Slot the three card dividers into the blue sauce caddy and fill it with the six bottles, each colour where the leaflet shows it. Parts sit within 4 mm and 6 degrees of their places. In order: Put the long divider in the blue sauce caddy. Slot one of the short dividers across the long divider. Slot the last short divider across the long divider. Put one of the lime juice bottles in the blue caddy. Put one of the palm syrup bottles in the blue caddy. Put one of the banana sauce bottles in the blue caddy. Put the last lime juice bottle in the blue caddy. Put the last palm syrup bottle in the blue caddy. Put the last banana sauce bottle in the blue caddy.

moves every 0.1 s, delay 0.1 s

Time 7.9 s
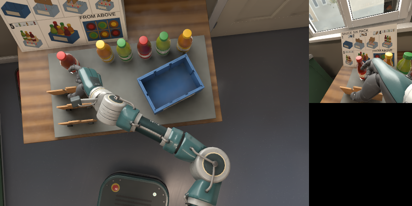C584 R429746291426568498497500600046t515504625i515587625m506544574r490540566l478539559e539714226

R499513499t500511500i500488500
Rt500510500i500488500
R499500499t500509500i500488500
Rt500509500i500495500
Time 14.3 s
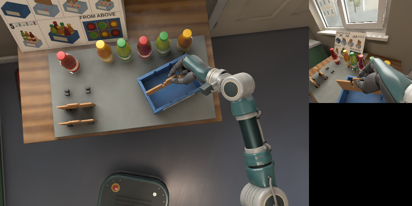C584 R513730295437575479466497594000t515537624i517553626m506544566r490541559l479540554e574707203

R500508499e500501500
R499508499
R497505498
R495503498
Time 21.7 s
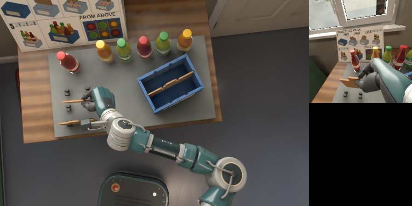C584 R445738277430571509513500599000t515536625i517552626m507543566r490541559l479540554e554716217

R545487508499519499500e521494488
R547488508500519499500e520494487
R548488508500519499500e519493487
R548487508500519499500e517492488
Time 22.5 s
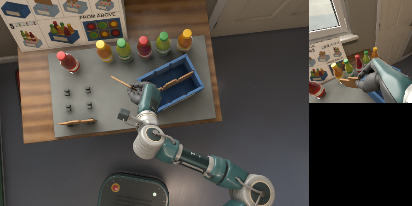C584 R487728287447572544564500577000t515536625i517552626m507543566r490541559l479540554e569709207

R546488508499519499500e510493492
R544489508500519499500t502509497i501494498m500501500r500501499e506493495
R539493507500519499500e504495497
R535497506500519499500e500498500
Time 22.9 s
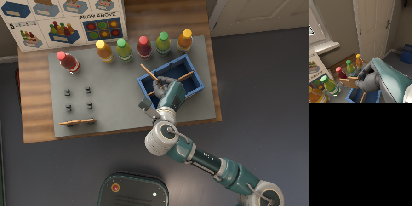C584 R507723291461573556582500557000t515537625i517553626m506544566r490541559l479540554e572707205

R531505506500515499500e502502497
R527512506500510499500e504505494
R518516503500506499500e504506494
R507514501
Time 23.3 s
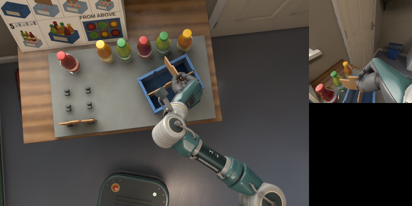C584 R520726295473574562592500540000t515538624i517553626m506544566r490542559l479540554e574708203

hold
R498502499
hold
hold
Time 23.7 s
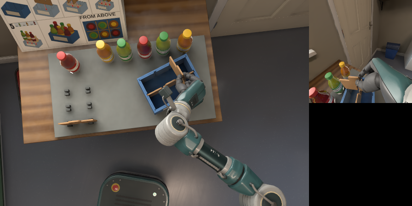C584 R521729295474574562592500539000t515538624i517553626m506544566r490542559l479540554e574709203

R499499499
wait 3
R499502500499503501500
R499505500498505501500
R499508500
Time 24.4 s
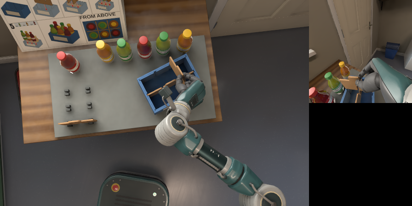C584 R521730295475574562593501536000t515538624i517553626m506544566r490542559l479540554e572710204

R499509499
R499510499
R499509499
R498506501
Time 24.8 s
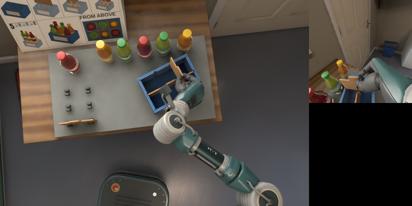C584 R521734295476575562594501535000t515538624i517553626m506544566r490542559l479540554e572712204

R497503502
R497503501
R499505499
R500506497501501500500
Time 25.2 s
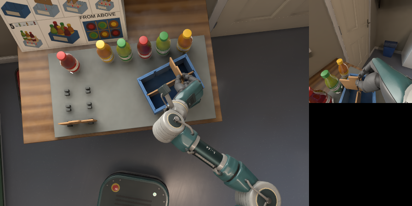C584 R521736296476575562594501535000t515538624i517553626m506544566r490542559l479540554e572713204

R500506496502500501500
R500503497502500501500
hold
hold
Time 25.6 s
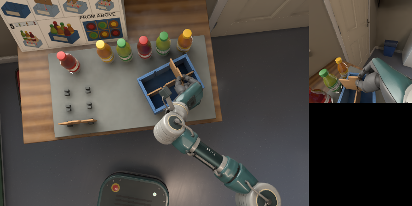C584 R522738295476573564594502534000t515538624i517553626m506544566r490542559l479540554e572714202

hold
hold
hold
R499508498502500500500e502502497
R499517496504500501500e503508493
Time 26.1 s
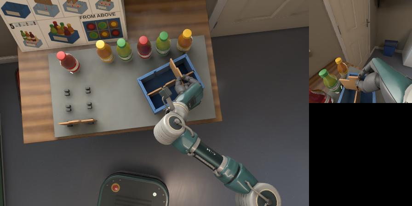C584 R521739295476572564594501534000t515538624i517553626m506544566r490542559l479540554e573714202

R499520496e502508494
R500517497e501508495
R500517499e499508497
R499518499e499508497
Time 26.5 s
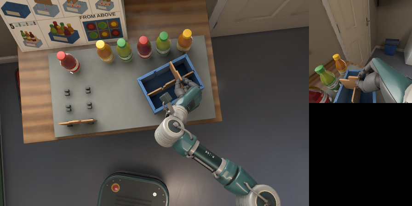C584 R522747294475571566594502534000t515538624i517553626m506544566r490542559l479540554e573718200

R498519499
R499518499
R499516499
R499510499t501506498i501494498
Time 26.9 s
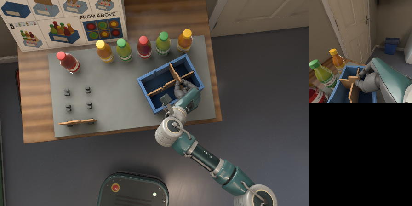C584 R522755294475571566594502534000t515538624i517553626m506544566r490542559l479540554e572721199

R499504499t500502499i500498499
Rt500499500i500501500
Rt500499500i500501500
Rt500498500i500502500
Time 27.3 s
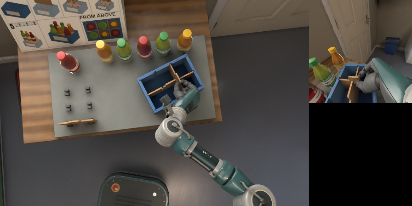C584 R522756294475570566594502534000t515536624i517555626m506544566r490542559l479540554e572722199

Rt500497500i500502500
Rt500495500i499507500m500500501r500500501l500500501
Rt500492500i499510500m500499504r500500503l500500502
Rt500495500m500499505r500500504l500500503
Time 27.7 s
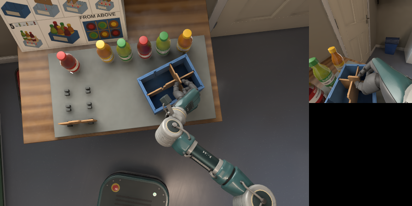C584 R522756294475571566594502534006t515531624i516561626m507544568r490542560l478540555e572722199

Rt500498500m500500505
Rm500500502l500500502
R498497499i499500499m500500502r500500502
R498487499m500500502l500500501
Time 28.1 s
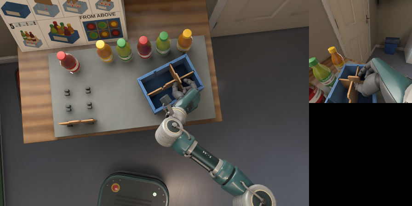C584 R522756294475571566594502534010t515529624i516565626m507543573r490542563l478540558e572722199

R496476498l500500501
R485471494501497500500r500499501e501489505
R473473490500492500500e500488506
R468482488500487499500r500499502l501499501e501492503
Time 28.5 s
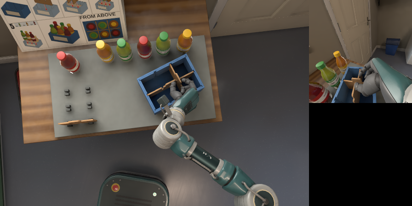C584 R516746292471570565592502539010t515529624i515565625m507544574r490541565l478540559e572718201

R469491488500484499500e504496498
R468498487500482500500e504499496
R465500487500481500500e503499497
R462503486500481499500e500500500
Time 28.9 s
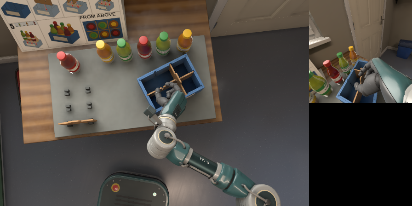C584 R502744286457571556579501561010t515529624i515565625m507544574r490540566l479539559e573717200

R460503486500481499500
R459503485500481500500
R459503485500481500500
R459503485500481500500e494500506
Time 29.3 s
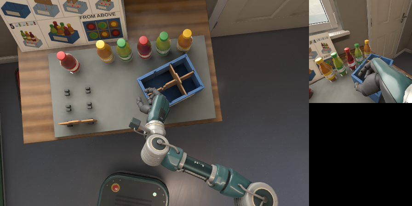C584 R485745279444571542560500580010t515529624i515565625m507544574r490540566l479539559e571718202

R459503486500481500500e493499508
R458502486500481500500e492499509
R459502486500481500500e490500510
R459503486500482500500e490499511
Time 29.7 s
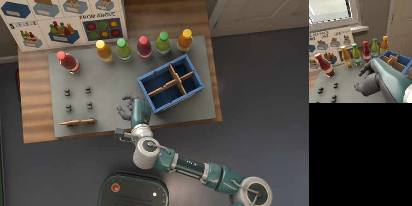C584 R467746273435571525536499593010t515529624i515565625m507544574r490540566l479539559e567718206

R459504485500482500500
R458502485500481500500
R458502486500481499500
R457503486500484499500e480497517
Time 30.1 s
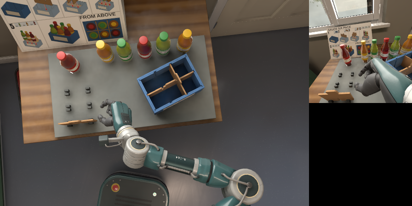C584 R450748266431572507509499600010t515529624i515565625m507544574r490540566l479539559e561717212

R457503485500487500500e477499517
R465503487500492500500e479503513
R476501490e484504509
R488501494500499500500
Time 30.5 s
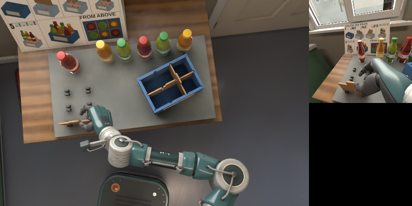C584 R436749260431572498497499600010t515529624i515565625m507544574r490540566l479539559e552718218

R495500497
hold
hold
hold
R496509498
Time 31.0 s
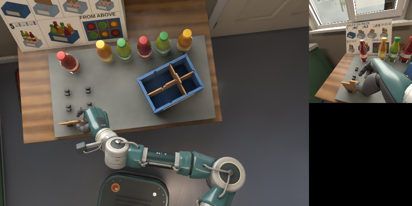C584 R435749260430572498496499600010t515529624i515565625m507544574r490540566l479539559e551718218

R493518497t500503500i500498500
R494521497t500505500i501496500
R497517499500500501500t500505500
R499511499t499505500i500496500
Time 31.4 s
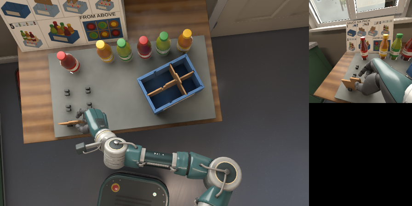C584 R433756259430572498496499600006t515532624i516562625m507544574r490540566l479539559e549724217

R499504499t500505500i500496500
Rt500505500i500496500
Rt500505500i500496500
Rt500505500i501496500
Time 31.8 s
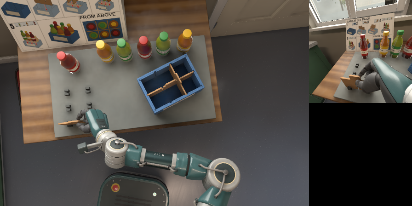C584 R433758259430571498496499600000t515538625i516558625m507544574r490540566l479539559e549725217

Rt500505500i500497500
Rt500504498i500496498m500500499r500500499
Rt501505497i501494497m500500497r500500497l500500497
Rt500506498i501493498
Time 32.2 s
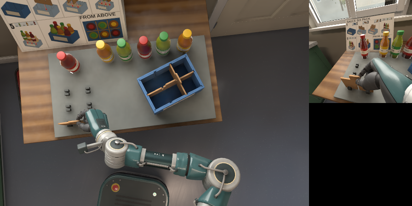C584 R433757259430571498496499600000t515540625i516557625m507544574r490540566l479539559e549725217

Rt500507498m500500497r500500497
Rm500500497r500500497l501501498
R499498499t501507498i501493498m500500497l501501498
R499489500m500500497r500501497l500501498e500490504
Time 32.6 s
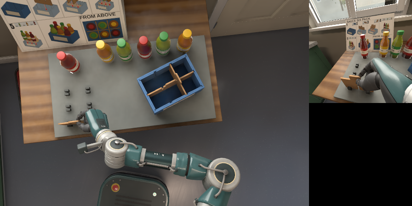C584 R433757259430571498496499600000t515540625i516556626m507544569r491540562l479540556e549725217

R501478501e502482506
R511470505500502499500
R524468509500504499500
R530473510500510500500
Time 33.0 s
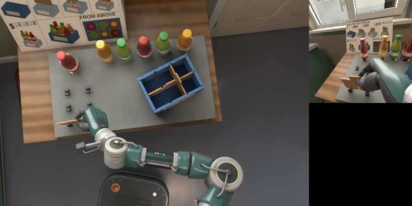C584 R436748261430572499498499600000t515540625i516556626m507544567r491541559l479541554e553717218

R531482509499516500500e515492493
R531488509499518499500
R531488510500518499500
R534489510500519499500
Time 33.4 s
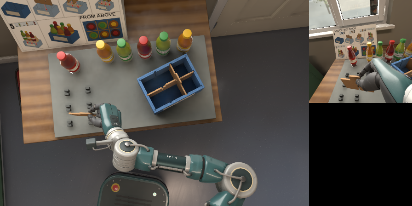C584 R450741266432572514520500598000t515540625i516556626m507544567r491541559l479541554e559714214

R536489511500519499500e511494493
R536489511499519499500e510492494
R535489512499519499500e509493495
R535490512500519499500e507494496
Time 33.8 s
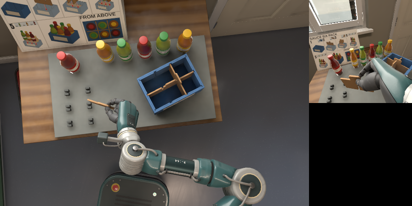C584 R466736272439573531546501589000t515540625i516556626m507544567r491541559l479541554e564712212

R536489512500519499500e507494496
R536488511500519499500e507493496
R535489511500519499500
R534490512499519499500
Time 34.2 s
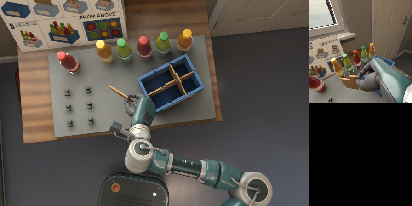C584 R482731278450573546568501573000t515540625i516556626m507544567r491541559l479541554e566709210

R532491512499519499500
R529491510500519499500
R527493509500518498500e497494504
R527496509500515499500e500494501
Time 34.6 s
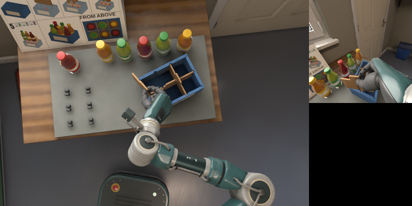C584 R496728284465574557586501551000t515540625i516556626m507544567r491541559l479541554e566707211

R527499510500511499500e505498496
R521504507500506499500e506502494
R511507503e505501495
R503506501500501500500e502501498
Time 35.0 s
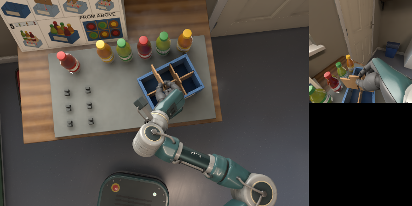C584 R507729288474575561592500540000t515540625i516556626m507544567r491541559l479541554e568707209

Re501501499
hold
hold
hold
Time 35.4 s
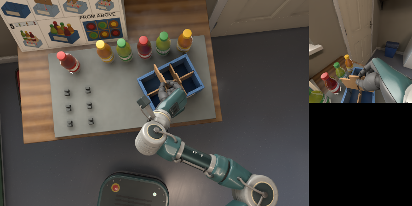C584 R507730288474574561592500539000t515540625i516556626m507544567r491541559l479541554e568707209

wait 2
R498502498500501500500
R497505497501502499500
R497507497
R498508498500501500500
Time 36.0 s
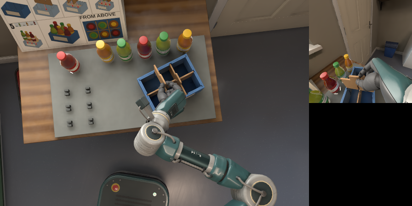C584 R507732288475574562593499537000t515540625i516556626m507544567r491541559l479541554e567708210

R499509499
R499509499
R498506500
R498503502
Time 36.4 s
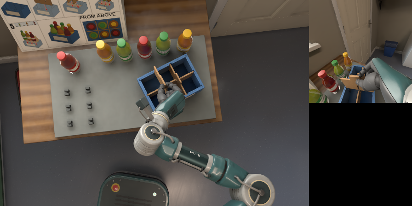C584 R507735288475574562593500537000t515540625i516556626m507544567r491541559l479541554e567710209

R498504501
R498505499
R499506497502500500500
R500506496503500501500
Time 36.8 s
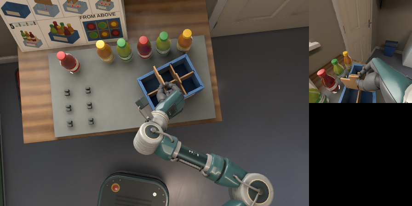C584 R507737288475574563593500537000t515540625i516556626m507544567r491541559l479541554e567712209

hold
hold
hold
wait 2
R501508498501500501500
